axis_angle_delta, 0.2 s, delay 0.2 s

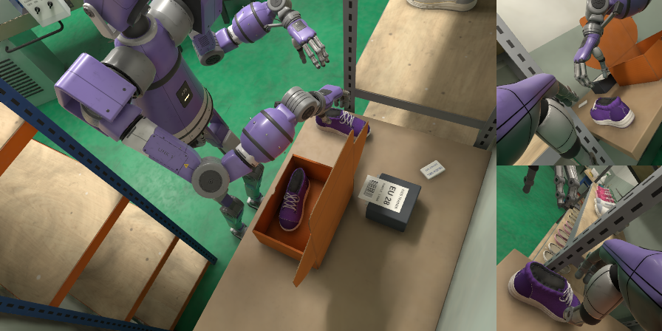R 423 178 136, 20 10 -97, 7 99 12, 47, tips 15 16 125, 21 78 125, 4 78 125, -13 79 122. L 278 340 136, 45 -27 -85, -72 45 -53, 96, tips 15 12 123, 21 -106 124, 4 -106 125, -12 -107 122. Base. Camera 712 -428 1063, -41 32 -85, 85 48 -23

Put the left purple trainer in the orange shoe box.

right position: 0.0 3.7 -1.1; rotation: 0.03 -0.09 1.00 8.7; gripper: 4.8; thumb: 0.0 0.0 0.0; index: 0.0 0.0 0.0
left position: 0.0 0.0 0.0; rotation: -0.83 -0.47 -0.31 0.1; thumb: 0.0 0.0 0.0
